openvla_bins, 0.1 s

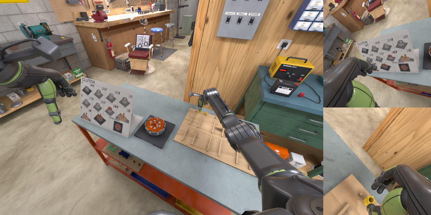R 277 0 877, 1 74 67, 21 -66 72, 28, tips 15 25 125, 24 68 126, 6 68 126, -10 40 66, -21 39 60. L -277 -8 349, 0 74 67, 22 65 -72, 96, tips 15 12 123, 21 -106 124, 4 -106 125, -13 -107 122, -28 -104 102. Base. Camera 657, 0 -74 -67

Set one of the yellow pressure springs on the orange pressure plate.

128 128 127 128 128 128 75 128 128 128 128 128 128 128 128 128 128 128 128 128 128 128 128 128 128 128 128 128 255 128 128 128 128 128 128 128 128 128 128 128 128 128 128 128 128 128 128
